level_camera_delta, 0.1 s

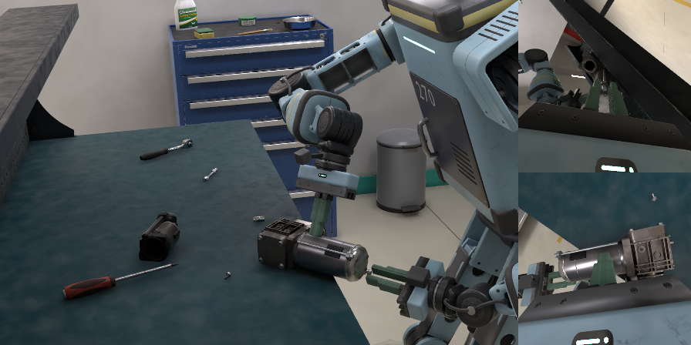R 80 612 1331, -26 90 -35, -82 -2 57, 0. L 190 697 1295, -81 -2 58, -53 43 -73, 16. Base. Camera 697, -2 34 94, 100 5 0

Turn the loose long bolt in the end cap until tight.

R500511500501500499500 L500499501542501471502 B500500500
